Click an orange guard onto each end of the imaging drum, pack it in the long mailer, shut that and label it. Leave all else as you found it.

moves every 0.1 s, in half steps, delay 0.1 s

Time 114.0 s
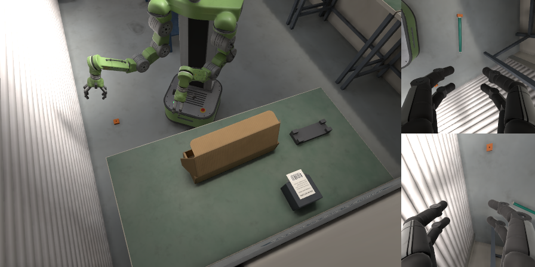C561 R347817491473594479592532523076t519454647i518545647m482545646r482454647e416798546 L479808462479594473490471405052t518534647i518466647m482466647r482534647e532792528

R502536501e502536501 L502536501e500536500
R502534501e500536500 L502536501e500538500
R502534501e500536500 L502534501e500536500
R502534501e500536500 L502534501e500536500
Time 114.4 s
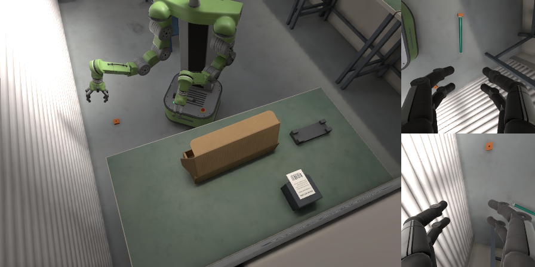C561 R347826491473594479592532524076t519454647i518545647m482545646r482454647e416805547 L479816462479594473490471405052t518534647i518466647m482466647r482534647e532800528

R502532501e500534500 L502532501e498534499
R502530501e500534500 L502532501e498534499
R502530501e498534499 L502532501e500534500
R502532501e500534500 L502532501e500534500
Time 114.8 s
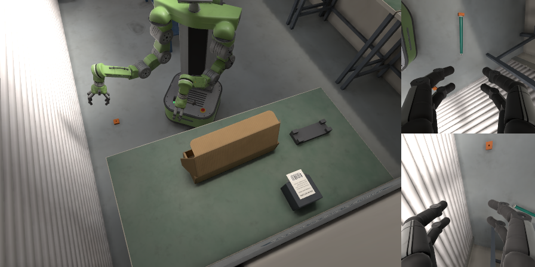C561 R347833491473594479592532523076t519454647i518545647m482545646r482454647e416813547 L480824462479594473490471405052t518534647i518466647m482466647r482534647e532808528

R502532501e500534500 L502532501e500534500
R501532503e500534500 L502534501e500536500
R501530503e498534499 L502532501e500534500
R502532501e500534500 L502532501e500534500
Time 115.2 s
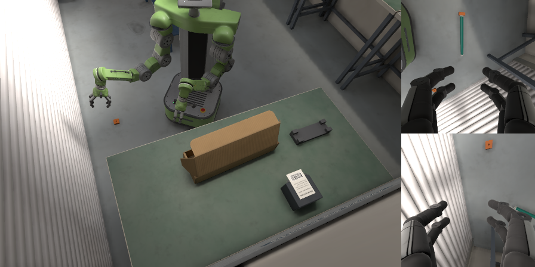C561 R347842492473594479592532523076t519454647i518545647m482545646r482454647e416822547 L480832462479594473490471405052t518534647i518466647m482466647r482534647e532817528

R502530501e500532500 L502532501e500534500
R502530501e500532500 L502532501e500532500
R500528500e498532499 L502530501e498532499
R500532500e500534500 L502532501e500534500
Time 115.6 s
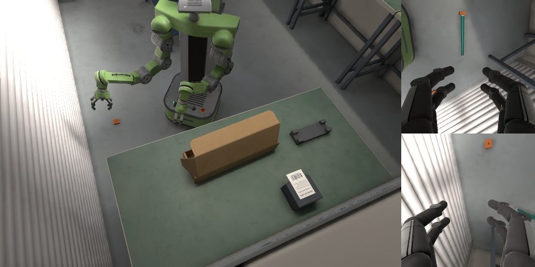C561 R347848492473594479592532523076t519454647i518545647m482545646r482454647e416827547 L480838462479594473490471405052t518534647i518466647m482466647r482534647e532822528

R502532501e500534500 L502532501e500534500
R502530501e500534500 L502532501e500534500
R502532501e500534500 L502534501e500534500
R502532501e500534500 L502534501e500534500
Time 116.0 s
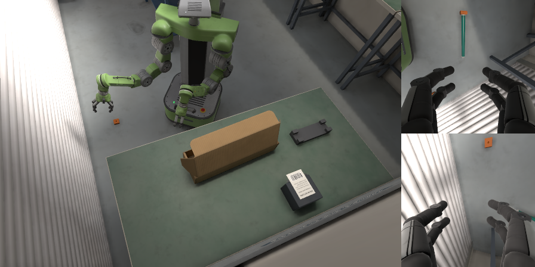C561 R347855492473594479592532523076t519454647i518545647m482545646r482454647e416835547 L480845462479594473490471405052t518534647i518466647m482466647r482534647e532830528

R502532501e500534500 L502532501e498534499
R502528501e498532499 L500530500e498532499
R502528501e500532500 L500530500e498532499
R500528500e500530500 L501530503e500532500
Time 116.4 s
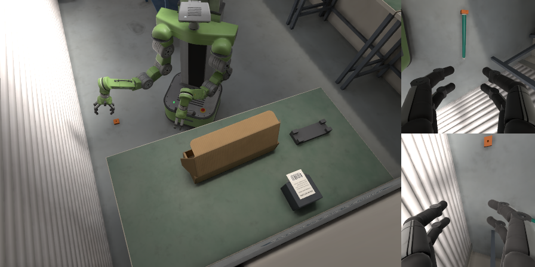C561 R348862492473594479592532523076t519454647i518545647m482545646r482454647e416842547 L480853462479594473490471405052t518534647i518466647m482466647r482534647e532837528

R500530500e500530500 L501530503e500530500
R502528501e500530500 L502528501e500530500
R502528501e500532500 L502528501e498530499
R502528501e500532500 L502528501e498530499
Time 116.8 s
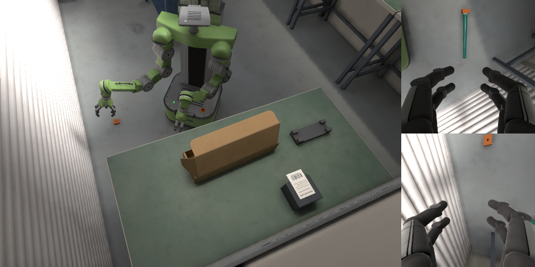C561 R348869492473594479592532523076t519454647i518545647m482545646r482454647e416849547 L480859462479594473490471405052t518534647i518466647m482466647r482534647e532844528

R502528501e500530500 L502530501e500530500
R502526501e500528500 L500528500e500530500
R500526500e500528500 L500528500e498530499
R500526500e498528499 L502528501e500528500
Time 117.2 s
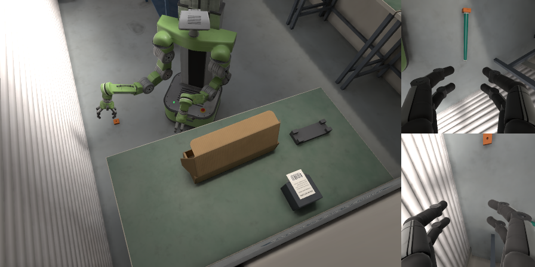C561 R348876492473594479592532523076t519454647i518545647m482545646r482454647e416855547 L480866462479594473490471405052t518534647i518466647m482466647r482534647e532850528

R502526501e499530497 L502526501e501528498
R502528501e500532500 L502528501e500530500
R502530501e500530500 L502530501e500532500
R502530501e500530500 L502532501e500532500
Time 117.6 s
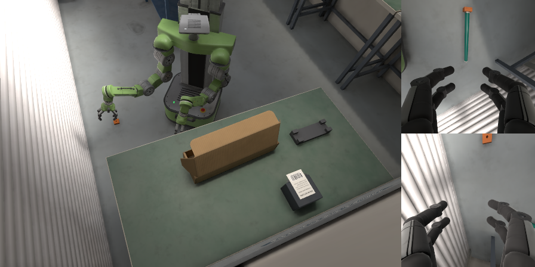C561 R348882491473594479592532523076t519454647i518545647m482545646r482454647e416862546 L480872462479594473490471405052t518534647i518466647m482466647r482534647e532856528

R500528500e500530500 L500530500e499532497
R500526500e498530499 L500528500e498530499
R502528501e500530500 L502528501e500530500
R502528501e500530500 L502528501e500528500
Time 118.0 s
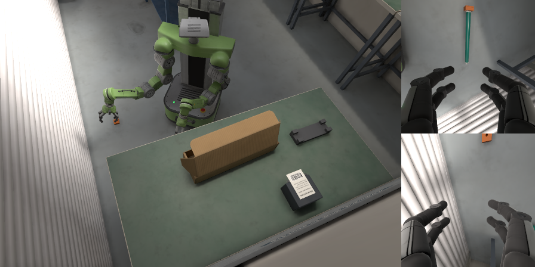C561 R347889491473594479592532523076t519454647i518545647m482545646r482454647e416868546 L480879462479594473490471405052t518534647i518466647m482466647r482534647e532863528

R500526500e500528500 L502528501e500530500
R500524500e498528499 L500526500e500528500
R501526503e499530497 L500526500e499528497
R502528501e500532500 L502530501e500530500
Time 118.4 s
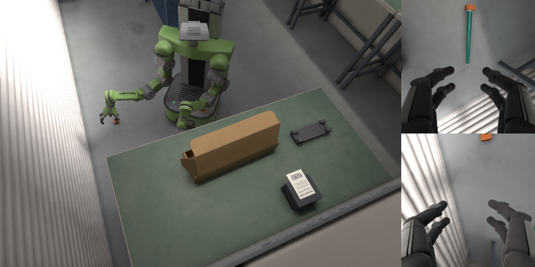C561 R348896492473594479592532523076t519454647i518545647m482545646r482454647e416876546 L480886462479594473490471405052t518534647i518466647m482466647r482534647e532871528

R502528501e500530500 L502530501e500532500
R500524500e499528497 L502524501e499528497
R500516500e497524497 L500518500e497522497
R502508501e499514497 L499510502e499514497
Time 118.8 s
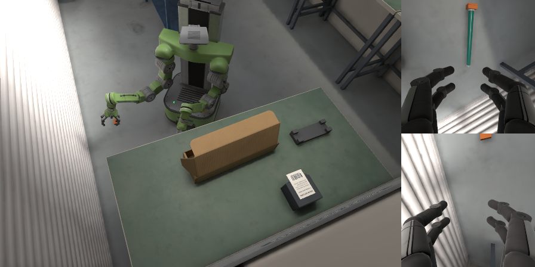C561 R347901492473594479592532523076t519454647i518545647m482545646r482454647e416881546 L480891462479594473490471405052t518534647i518466647m482466647r482534647e532876528

Le500504500
hold
Re499502497 Le501502498
hold
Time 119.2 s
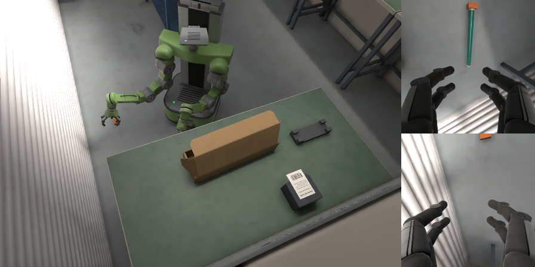C561 R348901492473594479592532523076t519454647i518545647m482545646r482454647e416883546 L480892462479594473490471405052t518534647i518466647m482466647r482534647e532877528

R500498500
R498502505500500500500 L502506496
R492520523502500496500 L499526487503500497500
R484540541505500493500 L495548476507500494500
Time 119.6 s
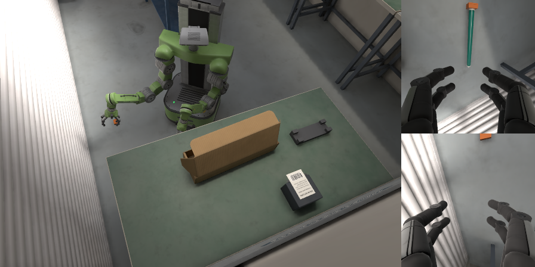C561 R347902493473594479592531524076t519454647i518545647m482545646r482454647e415883546 L480893461479594474490471405052t518534647i518466647m482466647r482534647e531878527

R475558561508500491500 L494572464510500491500
R470570574509498489500 L494588458510498491500
R470576578509498489500 L493592456511498490500
R470576578509500489500 L492592455511500490500
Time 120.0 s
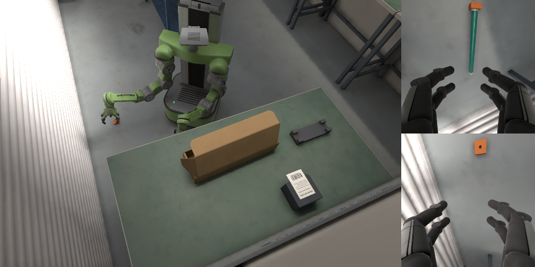C561 R341916506481597485594522526076t519454647i518545647m482545646r482454647e414887552 L478909453486597482489480403052t518534647i518466647m482466647r482534647e528882522

R470574578509500489500e492512514 L492594453510500491500e477526459
R468572578509500489500e494504515 L492594453508498491500e475524456
R469574580509500489500 L492592455509498489500
R468572578509500489500 L492592455511498490500
